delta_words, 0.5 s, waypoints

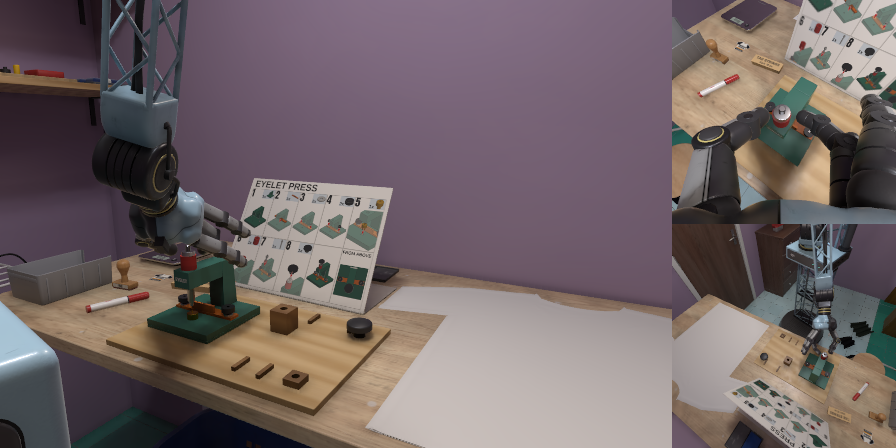R -283 223 829, -5 63 78, 100 0 6, 36, tips 0 -32 176, 30 106 171, 0 27 178, -30 102 172. Base. Camera 405, 0 21 98, 100 0 0

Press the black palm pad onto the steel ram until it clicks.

R right 94 down 16 near 44 tipaway 0 open 42t500478500i500518486m500522500r500521485 B500500500
